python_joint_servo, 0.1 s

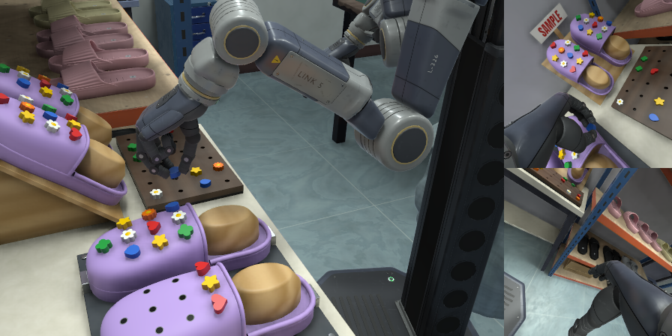R joints 85 -39 16 122 47 -91 -101, 139 -287 12, 0 0 -100, 100 0 0, 96, tips 15 -12 123, 21 106 124, 4 106 125, -13 107 122, -28 104 102. L joints 23 24 -10 99 18 -92 -16, 505 261 130, -8 -3 -100, -98 17 7, 9, tips 15 -34 124, 24 -57 125, 6 -60 126, -10 -43 56, -22 -42 51. Torso joints 630. Base. Camera 456 934 523, -8 -86 -51, -100 9 1
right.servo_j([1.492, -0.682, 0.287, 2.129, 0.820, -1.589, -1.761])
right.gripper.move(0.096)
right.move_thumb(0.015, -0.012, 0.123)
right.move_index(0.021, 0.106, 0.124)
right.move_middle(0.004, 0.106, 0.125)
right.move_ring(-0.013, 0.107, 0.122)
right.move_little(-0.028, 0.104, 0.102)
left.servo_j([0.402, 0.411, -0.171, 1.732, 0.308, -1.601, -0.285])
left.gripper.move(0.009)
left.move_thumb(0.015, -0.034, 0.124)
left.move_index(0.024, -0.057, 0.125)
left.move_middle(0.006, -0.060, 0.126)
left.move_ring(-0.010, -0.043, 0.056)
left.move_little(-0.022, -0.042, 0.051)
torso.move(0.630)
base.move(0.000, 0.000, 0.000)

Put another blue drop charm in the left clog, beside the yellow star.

left.servo_j([0.552, 0.509, -0.145, 1.604, 0.477, -1.674, -0.550])
left.gripper.move(0.000)
left.move_thumb(0.015, -0.042, 0.122)
left.move_index(0.023, -0.055, 0.124)
left.move_middle(0.006, -0.054, 0.123)
left.move_ring(-0.010, -0.042, 0.057)
left.move_little(-0.022, -0.042, 0.052)
